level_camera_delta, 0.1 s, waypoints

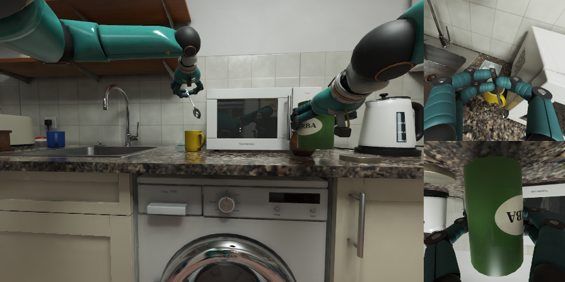R 284 -30 433, 20 35 92, -98 1 21, 72, tips 0 -44 145, 12 46 146, -12 44 146. L -100 -163 653, -14 37 92, 97 -13 20, 3, tips 0 10 129, 12 -14 130, -12 -7 131. Camera 82, 0 5 100, 100 0 0

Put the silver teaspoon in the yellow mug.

R450506550500498500486t500536491i500468495m500468494 L480498569485508511498t500498498i500500499m500503498
